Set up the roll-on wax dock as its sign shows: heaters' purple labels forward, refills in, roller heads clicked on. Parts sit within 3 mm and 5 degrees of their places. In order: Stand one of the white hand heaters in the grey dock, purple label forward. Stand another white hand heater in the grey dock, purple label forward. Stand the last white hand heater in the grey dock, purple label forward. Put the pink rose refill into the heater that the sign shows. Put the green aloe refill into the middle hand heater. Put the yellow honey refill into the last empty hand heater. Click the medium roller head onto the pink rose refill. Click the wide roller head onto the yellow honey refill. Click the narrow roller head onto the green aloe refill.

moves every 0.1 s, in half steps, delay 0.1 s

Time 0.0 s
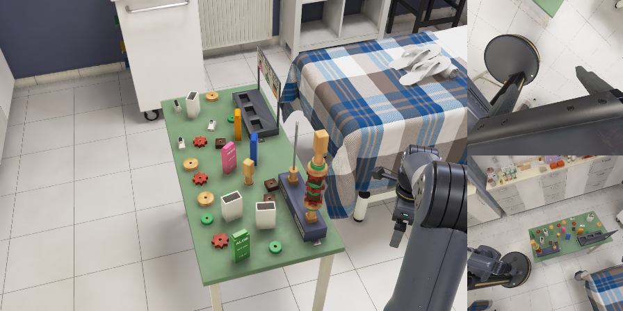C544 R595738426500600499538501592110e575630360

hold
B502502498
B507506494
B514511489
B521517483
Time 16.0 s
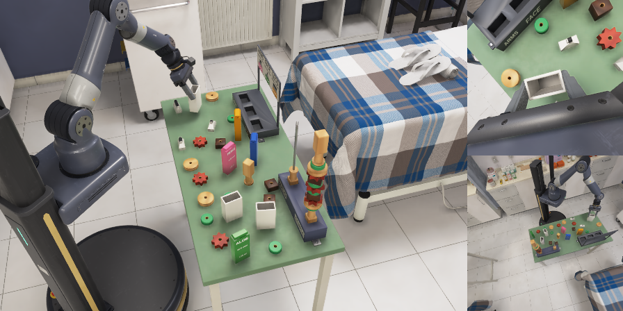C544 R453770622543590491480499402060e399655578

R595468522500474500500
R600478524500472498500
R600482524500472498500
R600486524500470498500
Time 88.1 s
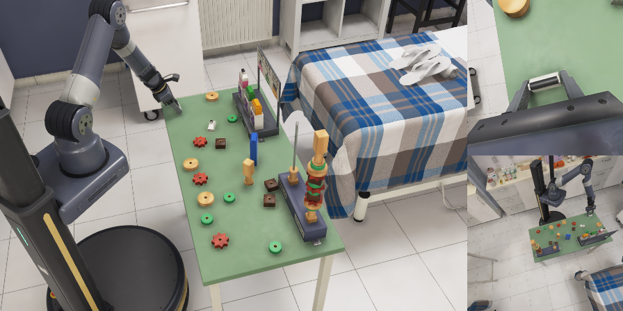C544 R429795630541590515535500406057e393665588

hold
hold
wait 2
R500474498
R506448497
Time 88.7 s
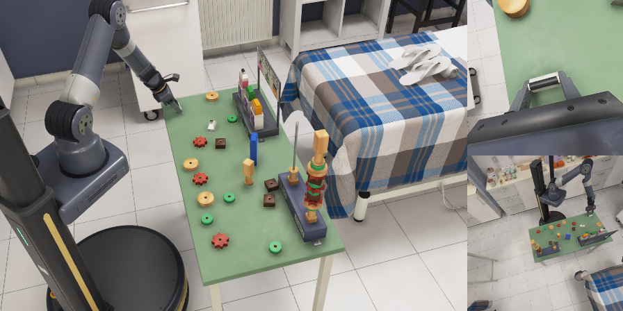C544 R429794630541590515535499406050e393665588

R534438483
R563440467500502502500
R582444459500504502500
R590450455500504500500
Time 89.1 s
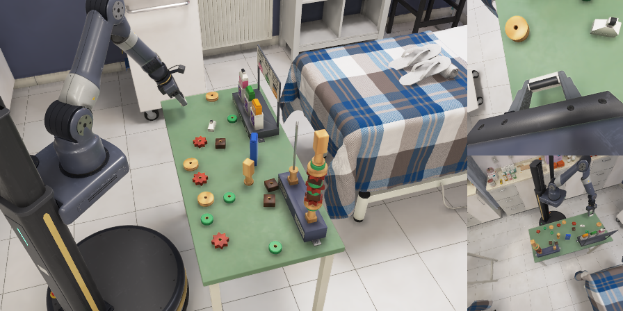C544 R436783627541590515534500406050e395656580

R594454455
R592456455500502498500
R592456453500504500500
R592458453500504500500
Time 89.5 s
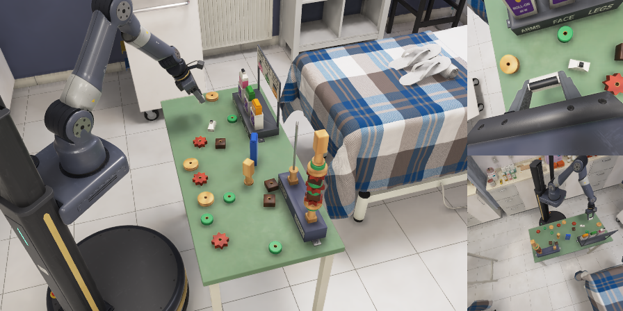C544 R456773618541590514532500405050e404651570

R594458455500504500500
R592458455
R592458455498504498500
R590458453
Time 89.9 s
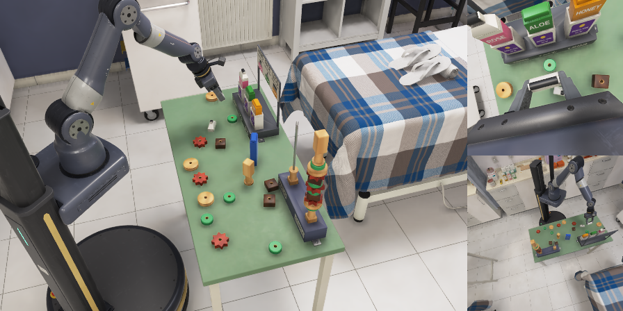C544 R477764609541590513530501405050e411649560

R592462455500502500500
R594464454500504500500
R590470455
R586476459500502498500
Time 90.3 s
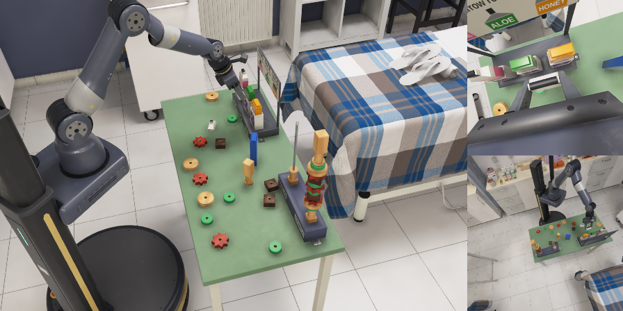C544 R499755598541590511527500404050e419650554

R565494467
R540506479500502500500
R517508489
hold
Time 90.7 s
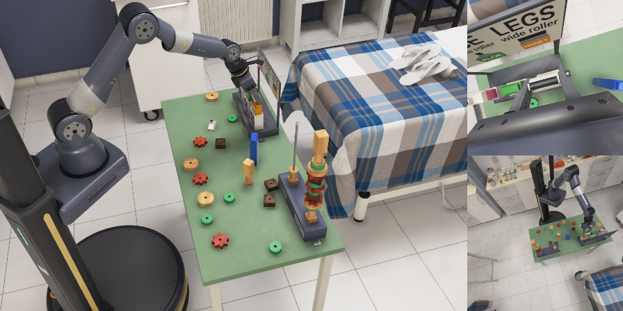C544 R512755592541590511526500403050e426655551

R498498500
hold
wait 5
R498510500
R498520500500498498500
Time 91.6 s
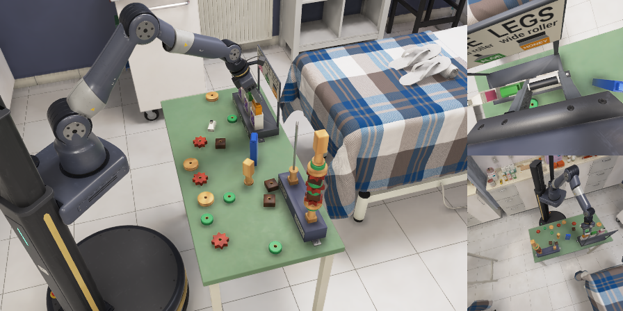C544 R512755592542590511526500403050e426655551

R498520500
R498514498
R498514498
R498514498
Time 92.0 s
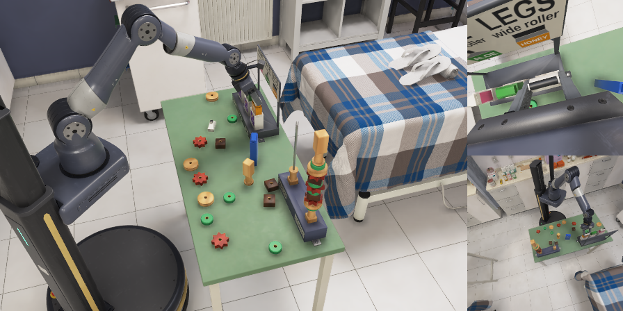C544 R512759592542590511527500404050e427657551

R498520498500500502500
R496528500
R496534500
R496538500
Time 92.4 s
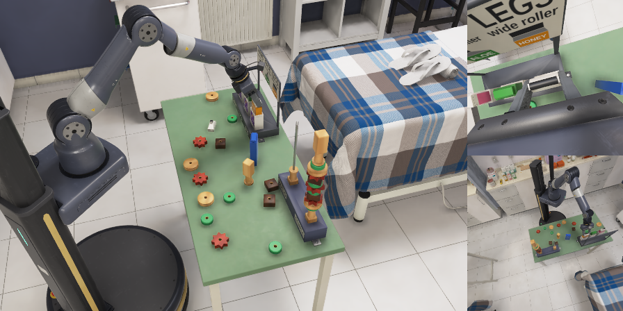C544 R512760592543589512526500404050e428657552

hold
R496528500
R496518500
R498504500
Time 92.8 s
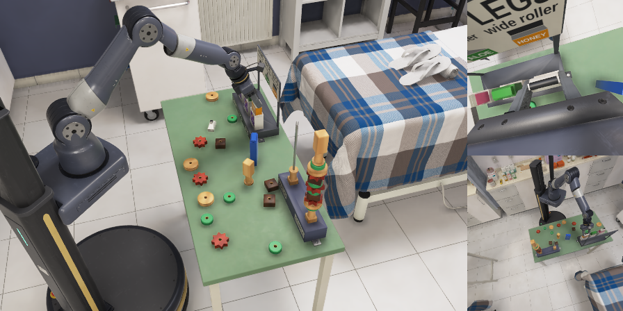C544 R512761592543590512527500404050e428658552

R498494500
R498486500
R500484500
hold
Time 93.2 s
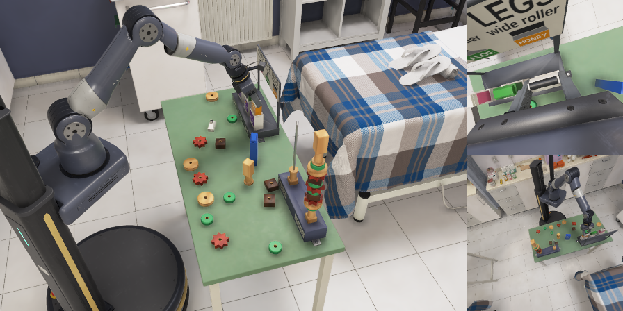C544 R512760592542590511527500404050e428657552

hold
R498496498
R498498498
R498504498500500498500
R498510500500500498510
R498506500
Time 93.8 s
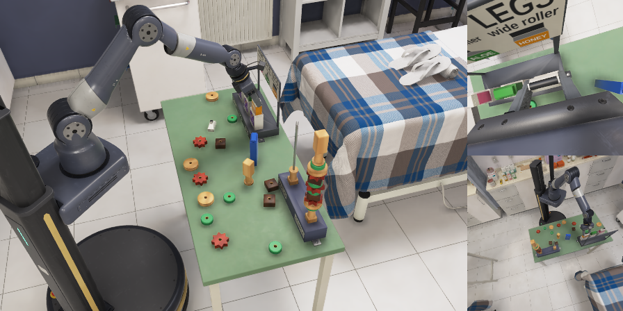C544 R512760592542590511527500404051e428657552

hold
R498500498
R498496498
R498476498
R492460497500502500500
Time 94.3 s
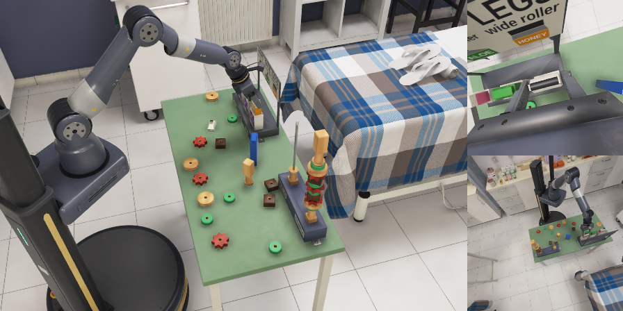C544 R512761592542590511527500404060e428657552

R465470491500506500500
R433492483500512500500
R416516477500516500500
R411532479500518500500
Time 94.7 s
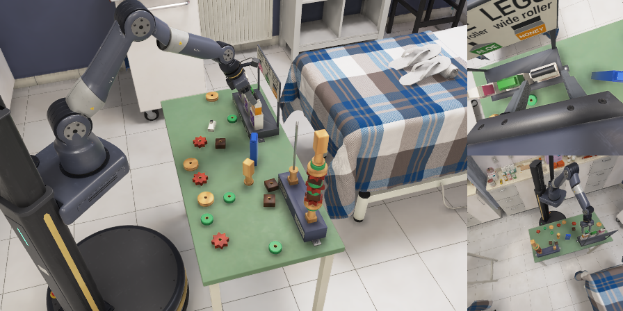C544 R507755591543590510524500403060e422651550

R417538487500518500500
R422538498500518502500
R427536508500518502500
R430534518500518500500
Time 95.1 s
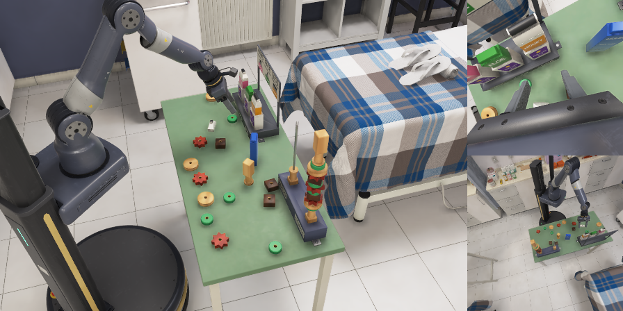C544 R489762587544590504511500401060e416647552

R429536528500518500500
R429540538500518500500
R432546541502518500500
R441552535502516500507
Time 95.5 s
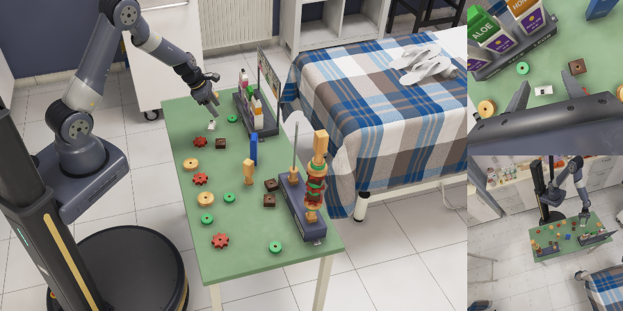C544 R472771593544590497496499400060e411649561

R460548523500512502500
R479538512500508502500
R494520503
hold
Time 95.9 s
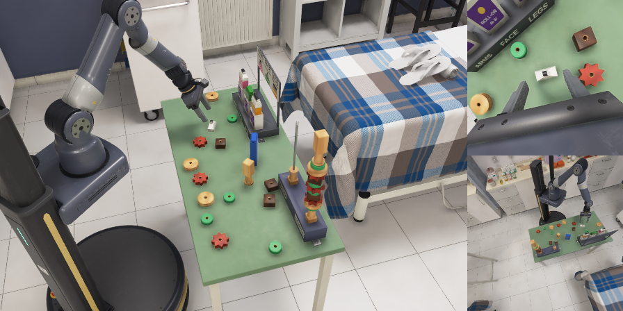C544 R462781599543590493486499401067e410655570

R500498498
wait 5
R500500498
hold
hold
R500498498
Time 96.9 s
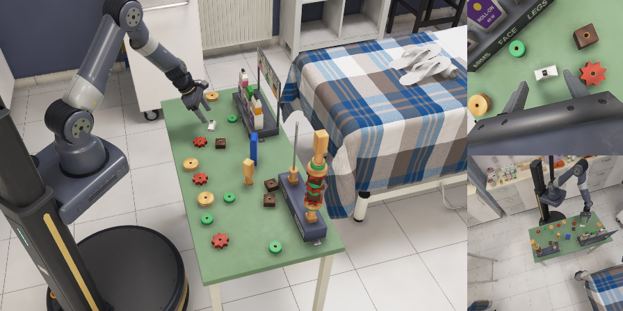C544 R463782599543590493486499401067e411656570

hold
R502502498
R510520497
R520540496500500498500
R521548494
R516544495
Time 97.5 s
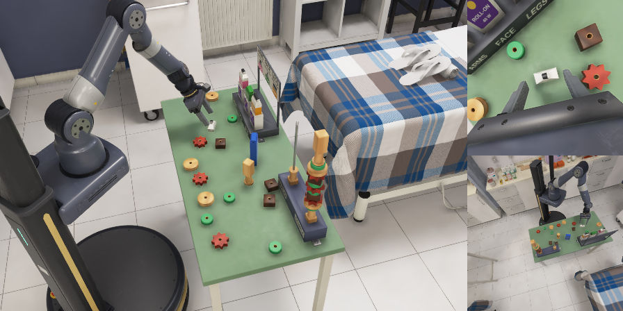C544 R465787599543590493486499401067e413659572

R508532497
R504520500
R500508500
R498502498
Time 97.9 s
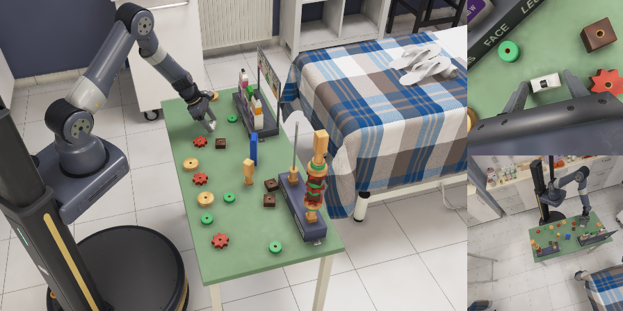C544 R467794598543590493486499401067e417665574

hold
R500498498500500500473
hold
hold
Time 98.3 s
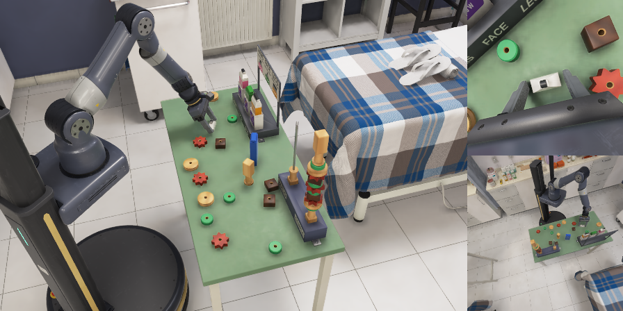C544 R467795598543590493486499401062e417666574

hold
hold
hold
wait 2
R498476498
